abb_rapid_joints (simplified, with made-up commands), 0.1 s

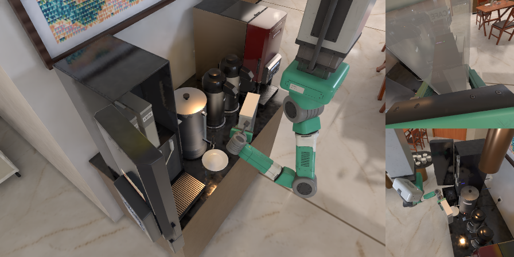R joints -60 -35 -50 134 -89 -88 69, 30 249 324, 86 26 -43, 28 -96 0, 66. Torso joints 493. Base. Camera -841 -151 1396, 49 44 -75, 62 -78 -5
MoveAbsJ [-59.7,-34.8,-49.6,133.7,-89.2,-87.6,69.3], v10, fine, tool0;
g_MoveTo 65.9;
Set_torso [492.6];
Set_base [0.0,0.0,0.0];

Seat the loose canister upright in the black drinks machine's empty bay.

MoveAbsJ [-61.5,-34.2,-59.3,134.7,-95.5,-91.2,66.1], v400, fine, tool0;
g_MoveTo 55.8;
Set_base [-0.1,-0.1,0.0];
